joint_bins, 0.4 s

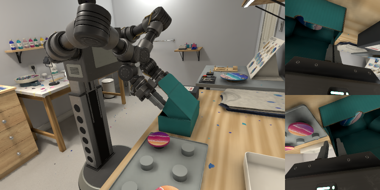R joints 105 20 -121 129 -69 -50 17, 548 -156 134, 72 8 -69, -3 100 9, 26. L joints 109 -13 -128 113 -77 -37 46, 551 36 126, 76 4 -64, -7 100 -2, 2. Torso joints 724. Base. Camera 816 -762 449, -48 80 -37, 87 49 -8

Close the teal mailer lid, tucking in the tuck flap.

116 205 161 122 196 206 44 61 128 128 128 128 128 128 128 10 128 128 128 128
